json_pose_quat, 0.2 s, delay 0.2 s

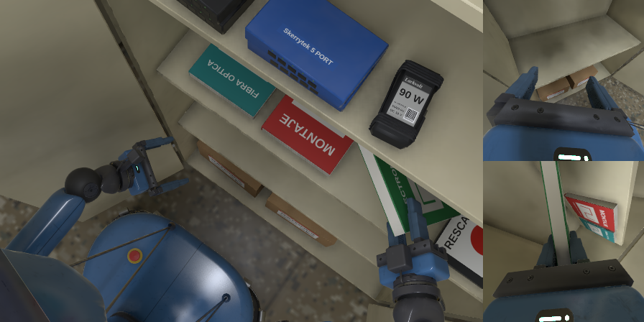R 477 -314 1040, 79 50 -36, -58 40 -71, 26. L 351 123 717, 74 -42 -53, -54 -83 -10, 94. Camera 233 -156 1870, 18 13 -98, 59 -81 0
{"right": {"position": [0.477, -0.314, 1.040], "rotation": [0.561, -0.543, 0.620, -0.084], "gripper": 0.026}, "left": {"position": [0.351, 0.123, 0.717], "rotation": [0.095, 0.832, -0.271, 0.474], "gripper": 0.094}}

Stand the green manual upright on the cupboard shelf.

{"right": {"position": [0.501, -0.317, 1.071], "rotation": [0.531, -0.401, 0.747, -0.019], "gripper": 0.000}, "left": {"position": [0.350, 0.123, 0.717]}}
